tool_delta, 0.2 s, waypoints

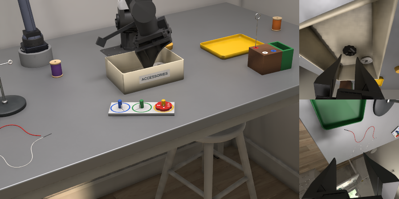R -505 371 715, 54 83 -15, 70 -35 62, 75. L -26 449 1032, 33 94 1, 4 -2 100, 40. Camera 486, -2 47 88, 100 4 0

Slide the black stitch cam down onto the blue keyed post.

R500500500 L502500508499500499510
